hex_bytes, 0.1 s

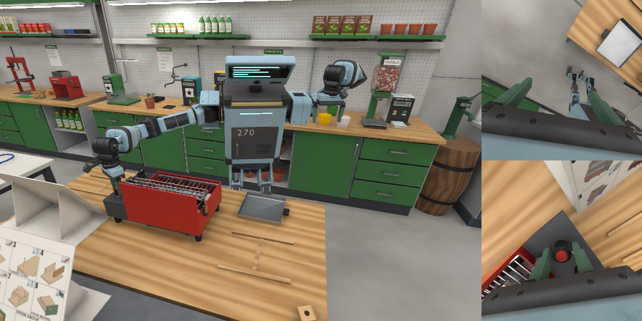R -526 597 874, 1 100 1, -75 0 66, 40. L 408 357 1111, 0 100 0, -100 0 -7, 110. Base. Camera 1615, 0 46 89, 100 0 0

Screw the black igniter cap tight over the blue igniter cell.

8067FC7FF7FF811787C33800800800800800800000800800800
